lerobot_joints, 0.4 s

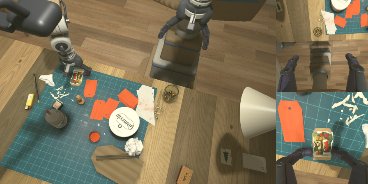R joints 87 49 -128 82 -49 2 -157, 376 -434 4, 0 -1 -100, 21 -98 1, 45, tips 0 -31 131, 0 30 131. L joints 118 -14 -92 91 -80 26 -73, 283 -29 280, 0 0 -100, 0 -100 0, 126, tips 0 75 146, 0 -74 147. Torso joints 509. Camera 709 -75 716, -42 -8 -90, -29 96 4
{"right_j1.pos": 87.4, "right_j2.pos": 49.0, "right_j3.pos": -128.4, "right_j4.pos": 82.4, "right_j5.pos": -49.0, "right_j6.pos": 2.1, "right_j7.pos": -156.7, "right_grip.pos": 36, "right_thumb_x.pos": 0.0, "right_thumb_y.pos": -31.3, "right_thumb_z.pos": 130.6, "right_index_x.pos": 0.0, "right_index_y.pos": 30.4, "right_index_z.pos": 130.6, "left_j1.pos": 118.4, "left_j2.pos": -14.3, "left_j3.pos": -91.9, "left_j4.pos": 91.3, "left_j5.pos": -80.2, "left_j6.pos": 26.1, "left_j7.pos": -72.6, "left_grip.pos": 100, "left_thumb_x.pos": 0.0, "left_thumb_y.pos": 74.6, "left_thumb_z.pos": 146.0, "left_index_x.pos": 0.0, "left_index_y.pos": -74.0, "left_index_z.pos": 146.6, "t1.pos": 508.9}

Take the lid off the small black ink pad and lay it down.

{"right_j1.pos": 90.1, "right_j2.pos": 50.3, "right_j3.pos": -128.1, "right_j4.pos": 84.9, "right_j5.pos": -51.4, "right_j6.pos": 2.1, "right_j7.pos": -156.2, "right_grip.pos": 38, "right_thumb_x.pos": 0.0, "right_thumb_y.pos": -32.7, "right_thumb_z.pos": 130.6, "right_index_x.pos": 0.0, "right_index_y.pos": 31.7, "right_index_z.pos": 130.5, "left_j1.pos": 118.4, "left_j2.pos": -14.3, "left_j3.pos": -91.9, "left_j4.pos": 91.3, "left_j5.pos": -80.2, "left_j6.pos": 26.1, "left_j7.pos": -72.6, "left_grip.pos": 100, "left_thumb_x.pos": 0.0, "left_thumb_y.pos": 74.6, "left_thumb_z.pos": 146.0, "left_index_x.pos": 0.0, "left_index_y.pos": -74.0, "left_index_z.pos": 146.6, "t1.pos": 508.9}
